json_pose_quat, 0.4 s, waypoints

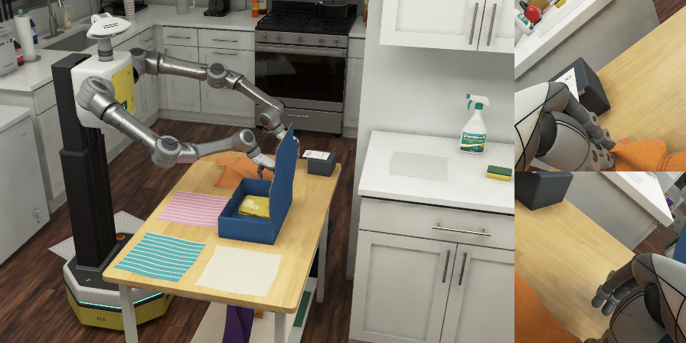R 799 -85 35, 0 -1 -100, 100 -4 0, 38, tips 14 24 134, 25 78 135, 6 77 136, -11 78 132. L 857 135 44, 1 0 -100, -100 4 -1, 0, tips 17 -40 136, 26 -54 136, 8 -54 137, -11 -51 131. Base. Camera 1223 -2333 1245, -19 87 -45, 98 21 0
{"right": {"position": [0.799, -0.085, 0.035], "rotation": [0.002, 0.720, 0.694, -0.002], "gripper": 0.038, "thumb": [0.014, 0.024, 0.134], "index": [0.025, 0.078, 0.135], "middle": [0.006, 0.077, 0.136], "ring": [-0.011, 0.078, 0.132]}, "left": {"position": [0.857, 0.135, 0.044], "rotation": [0.002, -0.692, 0.722, -0.001], "gripper": 0.000, "thumb": [0.017, -0.040, 0.136], "index": [0.026, -0.054, 0.136], "middle": [0.008, -0.054, 0.137], "ring": [-0.011, -0.051, 0.131]}, "base": [0.000, 0.000, 0.000]}

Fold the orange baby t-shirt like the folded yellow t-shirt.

{"right": {"position": [0.799, -0.084, 0.039], "middle": [0.007, 0.077, 0.136], "ring": [-0.011, 0.078, 0.131]}, "left": {"position": [0.854, 0.135, 0.048], "thumb": [0.019, -0.053, 0.131], "index": [0.023, -0.046, 0.133], "middle": [0.007, -0.048, 0.134]}}
